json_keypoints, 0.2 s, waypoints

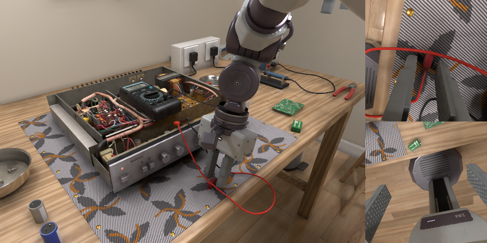R 378 7 330, 0 0 -100, 0 -100 0, 104. L 389 405 8, 0 21 -98, 100 -2 0, 24. Camera 137 730 400, 63 -58 -51, -67 -74 0
{"right": {"points": [378.7, 7.0, 449.8, 378.3, 68.8, 329.7, 378.3, -55.2, 329.9]}, "left": {"points": [388.8, 379.9, 125.7, 411.3, 405.1, 8.5, 367.1, 405.8, 8.5]}}

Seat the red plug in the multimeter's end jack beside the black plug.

{"right": {"points": [377.5, 6.8, 450.4, 377.4, 68.7, 330.3, 377.3, -55.3, 330.4]}, "left": {"points": [388.4, 386.1, 120.9, 411.3, 411.4, 3.8, 367.0, 412.1, 3.7]}}
